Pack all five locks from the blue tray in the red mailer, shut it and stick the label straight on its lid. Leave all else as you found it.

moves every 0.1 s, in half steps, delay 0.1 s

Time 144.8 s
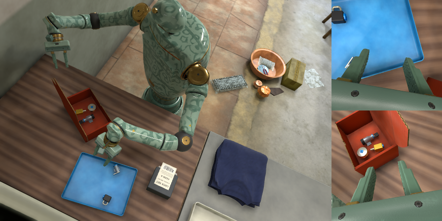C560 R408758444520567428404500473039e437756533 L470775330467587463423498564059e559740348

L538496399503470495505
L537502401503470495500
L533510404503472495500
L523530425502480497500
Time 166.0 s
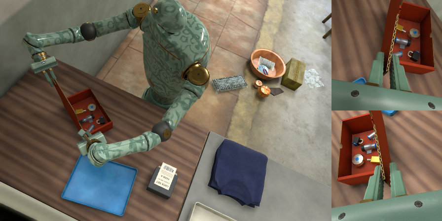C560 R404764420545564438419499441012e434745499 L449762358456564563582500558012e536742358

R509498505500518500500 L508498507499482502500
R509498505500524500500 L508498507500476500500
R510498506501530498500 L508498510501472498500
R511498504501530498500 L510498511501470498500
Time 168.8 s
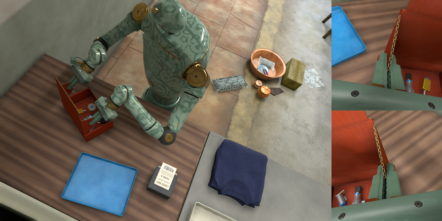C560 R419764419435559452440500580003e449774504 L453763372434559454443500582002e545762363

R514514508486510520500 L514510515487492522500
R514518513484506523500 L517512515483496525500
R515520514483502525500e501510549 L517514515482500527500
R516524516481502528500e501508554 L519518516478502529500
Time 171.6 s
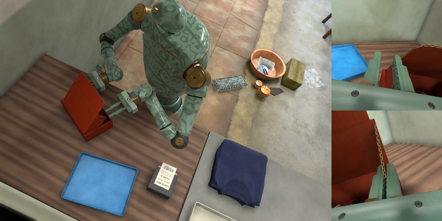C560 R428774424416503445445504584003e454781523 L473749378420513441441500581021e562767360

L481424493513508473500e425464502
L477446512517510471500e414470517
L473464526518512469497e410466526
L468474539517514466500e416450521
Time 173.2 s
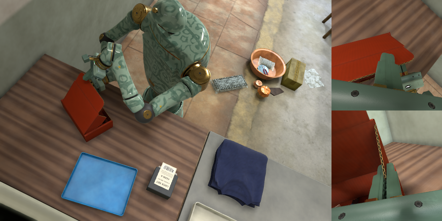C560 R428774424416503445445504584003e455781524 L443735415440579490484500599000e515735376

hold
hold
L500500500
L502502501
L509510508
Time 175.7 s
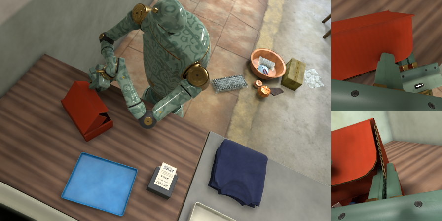C560 R428775424417504445445504583003e454781524 L447761421439579490484500599000e520755379

L503476502
hold
hold
hold
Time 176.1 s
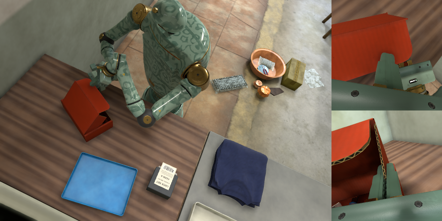C560 R428775424417504445445504583003e454781524 L448756422439579490484500599000e519752379

R500500500501502503517
L500498500
R500500500500502500500
L500500500
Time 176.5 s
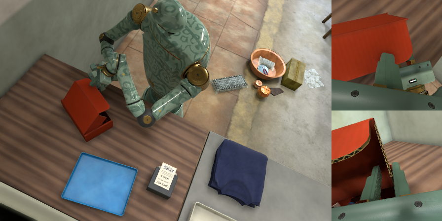C560 R428775424417504445445503584020e454781524 L448756422439579490484500599000e519751379

R509498505
R521496512
R537496524
R554496538500498500500e517512526
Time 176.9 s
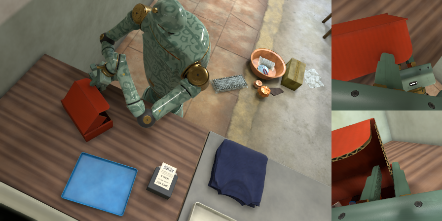C560 R430775425416504445446503584020e456782524 L448756422439579490484500599000e519751379

R545492550e509502540
R511486557499496497500e494484559
R479488548502490492500e475462567
R463492520505482484500e458444556
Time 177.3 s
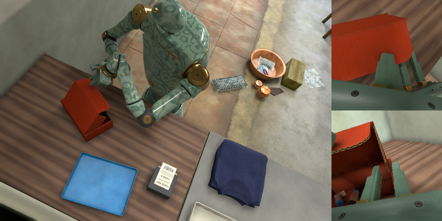C560 R437773435417505444444504583020e457782533 L448756422439579490484500599000e519752379

R459496495505474480500e450434542
R463500483507472476500e452432535
R464500482507472476500
R467500481507470476500
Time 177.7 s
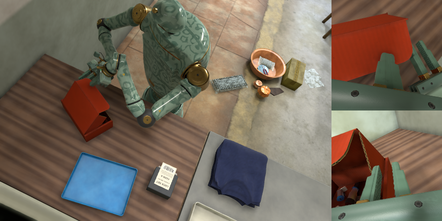C560 R429773436429518432432509573020e448769543 L448756422439579490484500599000e519752379

R469500482507470476500
R469500482507472476500
R469500482507472476500
R469500482507470476500
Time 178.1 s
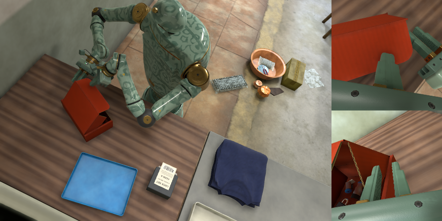C560 R423773433447530421422518560020e441755548 L448756422439579490484500599000e519751379

R471498483507470476505
R473498482507470476500
R478498482506474478505e471424478
R482498487504480481500e475424476
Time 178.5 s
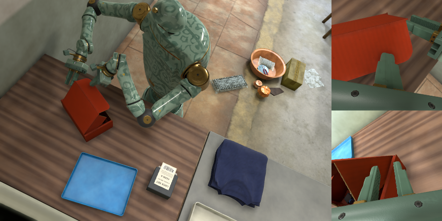C560 R416773428474543414414531541025e435742547 L448756422439579490484500599000e519751379

R486498492505482484500e480434475
R484498491505484487508
R481498489506484485500
R485498486505482484500e495512474
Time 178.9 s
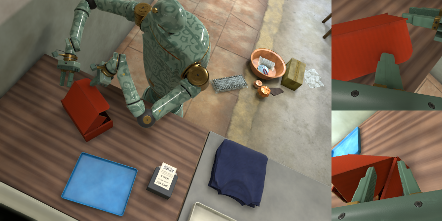C560 R412773426491548413414540531038e431729542 L448756422439579490484500599000e519752379

R489498487504478481512
R489496482504476477500
R489498480505474475517
R490498478505472475500
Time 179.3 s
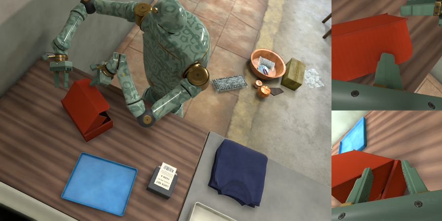C560 R408773423511551415416551520050e430733535 L448756422439579490484500599000e519751379

R493498477505474475518e496528416
R493498477508474475500e503526404
R497504473508476475515e508520391
R507510465508478475500e519514377
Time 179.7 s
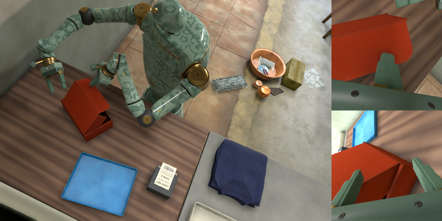C560 R406772418537550422425566506085e429739518 L448756422439579490484500599000e519751379

R520520454509484477500e531512372
R537530445509494484500e531520407
R549538440508500491500e529530443
R548538445507504492500e526536467
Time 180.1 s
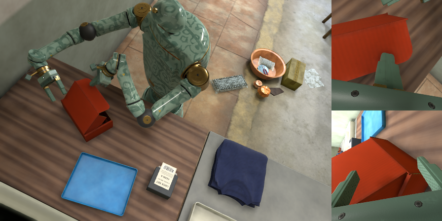C560 R410776408554546430436577502100e435742494 L448756422439579490484500599000e519751379

R546532453507506492500e521534480
R539522472506506494500e513532501
R528512488505504496500
R513504498
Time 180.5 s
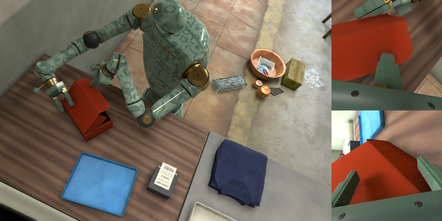C560 R420783398555547430441580507100e439749489 L448756422439579490484500599000e519752379

hold
hold
R503498502501502498500 L502506504
R503498502501504498500 L503514506
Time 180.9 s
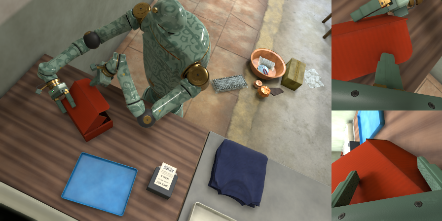C560 R422784398555547431442581509100e439751490 L448756422439579490484500599000e519752379

R503500502 L502524508
L503530506
L502534504
L503536502
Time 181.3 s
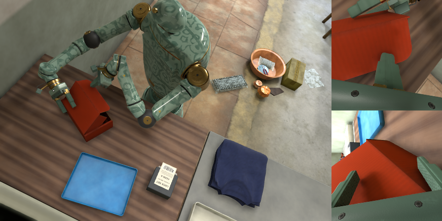C560 R422784398554547430442581510100e439751492 L448761423439579490484500599000e520755379

L504534500
L504530498
R503500502500500500500 L500528496
R503500502499500502500 L498528492
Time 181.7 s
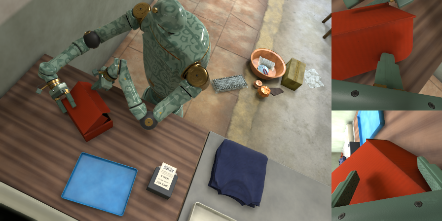C560 R422784398554547430442581510100e439751492 L448768423439579490484500599000e523759380

R502500504498500503500 L496524491
R502502504496498502500 L494522490
R502502504495498504500 L497520494
R502502504496498507500 L500522496
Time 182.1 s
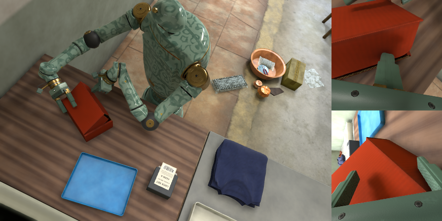C560 R422784399554547430440580507100e439752492 L448772422439579491485500599000e525762380

R504504505493496508500 L502524497
R505504507492494509500 L504526498
R505506507491494511500 L504522498
R505506507492494509500 L504518498
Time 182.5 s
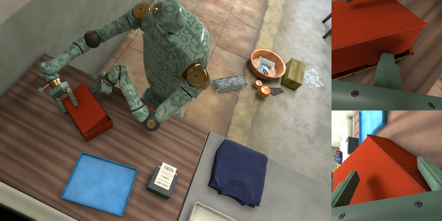C560 R423784399554547430435576500100e439753494 L448777423439579491484500599000e527765380

R505506507492494509500 L504512500
R503506506492494509500 L504508500
R503506506492494509500 L506506501500498500500
R503508506493494508500 L506504501
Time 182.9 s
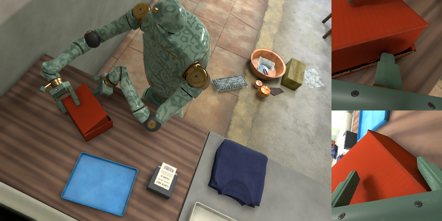C560 R424785400554547430429570492100e439755496 L449779423439579490484500599000e528766380

R503508506493494508500 L504504500
R503508506493496508500 L503506502
R503506506497496505500 L503504502
R503506506498496503500
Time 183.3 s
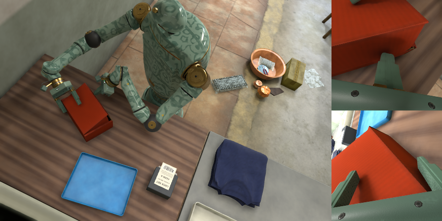C560 R424785401554546430425565486100e439756497 L450781424439579490484500599000e528767380

R504506505498498503500 L503500499
hold
hold
hold
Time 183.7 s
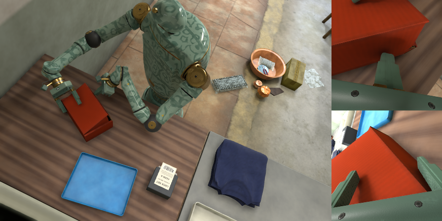C560 R424785401553546429425564484100e439757498 L451781424439579490484500599000e529767380

R501506503503498502500 L500498500
R500504500505500499500
R499502497507502495500 L500496500
R498500496508506491500 L498496499
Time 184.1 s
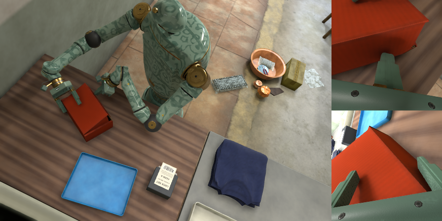C560 R424785401554547430426565486100e439756497 L451781424439579490484500599000e528767380

R497498494509508489500 L498496499
R496496495509508489500 L500496500
R498496496507506492500 L500496500
R499498497506504494500
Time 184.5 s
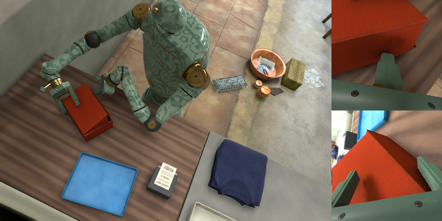C560 R424785400554547430430572494100e439755495 L451780424439579490483500599000e528767380

R499498497 L498498499
hold
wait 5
R500502500
hold
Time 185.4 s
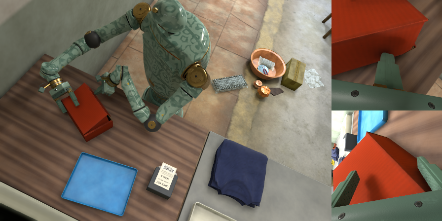C560 R423785400554547430432573497100e439754494 L451780424439579490483500599000e528767380

hold
hold
L498500499
R502500501 L497500498
R502500501499500502500 L495498497
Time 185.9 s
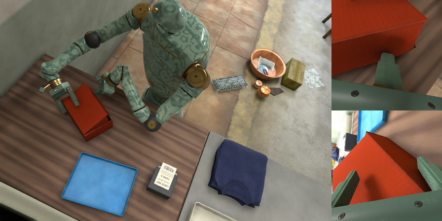C560 R423785400554547430432573496100e439754494 L451780424439579490483500599000e528767380

R501500503496498502500 L493498496
R502500504495496504500 L491498495
R503502502497496505500 L491498495
R502500501497498505500 L493498496
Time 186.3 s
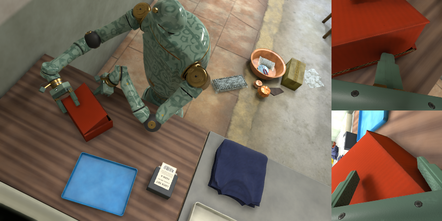C560 R424785400554547430430571494100e439755495 L450779423439579490483500599000e528766380

R502500501498498503500 L495498497
R501500503
hold
hold
R499500502497500501500
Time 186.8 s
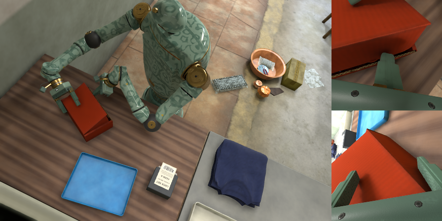C560 R424785400554547430429570492100e439755495 L449779423439579490483500599000e528766380

R501500503496498502500
R501500503497498505500
R502502504496496507500
R504506505495494509500 L500500500
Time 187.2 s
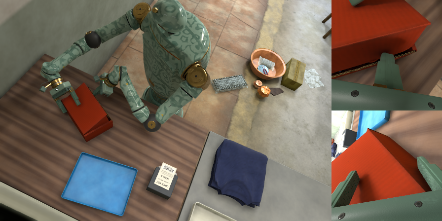C560 R424785401554547430428568490100e439755496 L449779423439579490483500599000e528766380

R505508507494494510500
R505510507494494510500 L500500500
R506512510496492511500
R506512510497492510500
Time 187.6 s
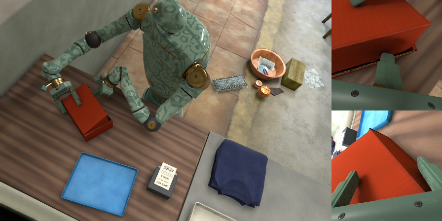C560 R424785401553546429425564485100e440756497 L449780423440579490484500599000e528766380

R506512510498492508500 L498496499
hold
L498496499
hold
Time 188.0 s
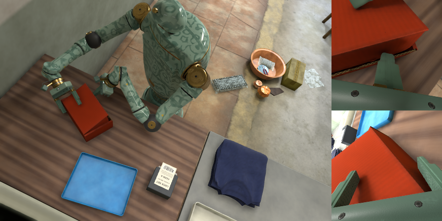C560 R424785401554545429424562482100e440757497 L449780423440579490484499599000e528766380

hold
hold
R506510510499494509500
R505512512496492511500 L500494500
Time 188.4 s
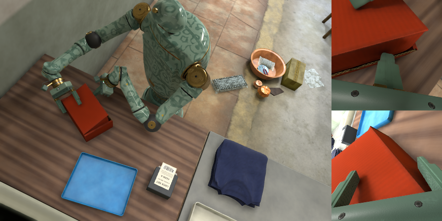C560 R424785401553545429424562482100e440757497 L449780423440579490484500599000e528766380

R505514515494488515500 L508486502
R505516515492486518500 L520474505
R506514510488486521500 L536460505497500501500
R505514507488486521500 L550452497494502499507
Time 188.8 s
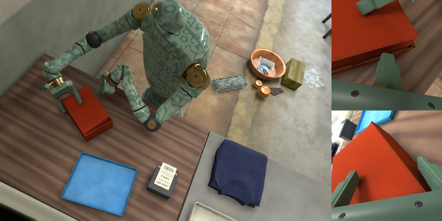C560 R425787403554545429420554474100e440758499 L452777424439579490484500599000e528766380

R503512506488488521500 L552460466483504497500
R502512508489488519500 L546476432473508496508
R502514508489488519500 L537488413466508494500e536480449
R500514507489488519500 L531494407465508493503e543486454
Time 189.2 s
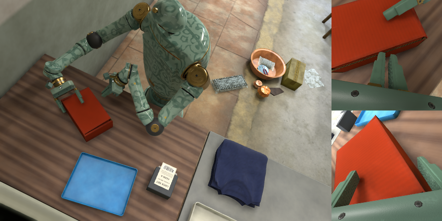C560 R425788404554546429417541463100e441760500 L463770415440578481488514598008e530761373

R500518507493490517500 L529498403465510493500e551488453
R500508504493494512500 L528496405465510493504e554488455
R501510503 L529496406465508493500
L528496408464508495503
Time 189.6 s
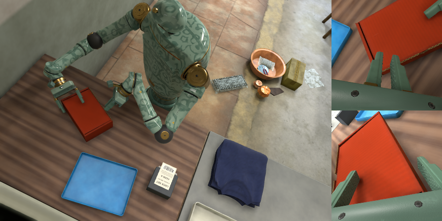C560 R425789405554545429416532456100e441761500 L469769394442574466496539592015e541759363

L528496408464508495500
R501506503 L528494408466508494504
R499494502 L528494408466510494500
R497480501501498505493 L528494408465510493504
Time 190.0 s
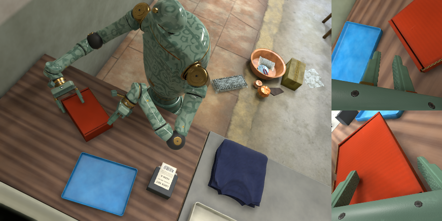C560 R425789405554545429416532456100e441761500 L474768377442566453502559581022e555756355

R498456499502498508500e483474509 L527494409464508495500
R499440502502496513482e479468513 L527492409465508496503
R502440508504494521500 L530492409466510494500
R511448513507492527481 L530492409465510493504
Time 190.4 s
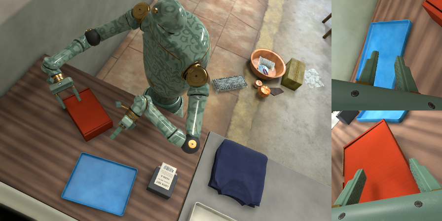C560 R425780405552551431415526455075e438757502 L481766355441553440510579560029e571750349

R513458517508492530500 L529492410464510495500
R512466519507490532481 L528494412465510496500
R512470519507490532500 L527492418468508495500
R513472517508492530491 L523494428473508496504
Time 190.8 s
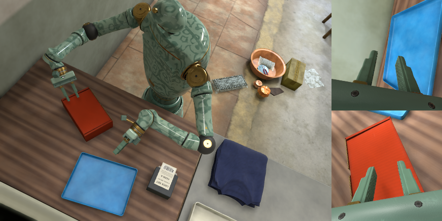C560 R427772408543565437414509450037e435751506 L487765336438539432517591537033e587744348

R510478515506492525500 L518496446479506497500
R507482511504494516500 L511496465485504498500
R503490506502498508500 L505498484
L503498495
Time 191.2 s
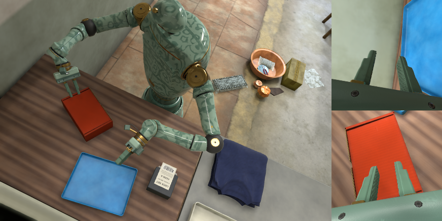C560 R429768411535573441415498447028e432747509 L490764326436531430521595524037e595740348

L502498501500500500500
hold
B499500501
L500500500 B493497509
